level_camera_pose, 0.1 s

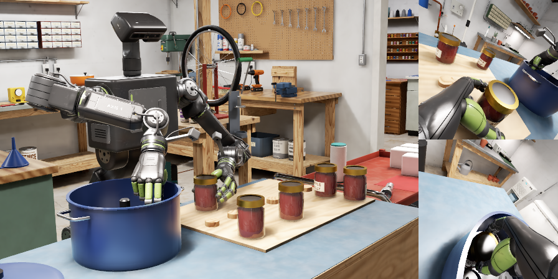R -136 392 1270, 0 100 0, -8 0 -100, 64, tips 14 7 125, 24 85 126, 7 87 125, -10 43 56, -22 42 51. L -16 446 1590, -69 43 -58, -64 -1 77, 96, tips 15 10 123, 24 -104 125, 6 -104 125, -10 -41 66, -21 -39 60. Base. Camera 1383, 0 17 98, 100 3 0
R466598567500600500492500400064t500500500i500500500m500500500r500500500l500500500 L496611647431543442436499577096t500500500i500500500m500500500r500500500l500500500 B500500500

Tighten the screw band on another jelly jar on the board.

R466598567500600500492500400049t501525497i499487499m500487498l501499501 L496611648m500499499l500500499
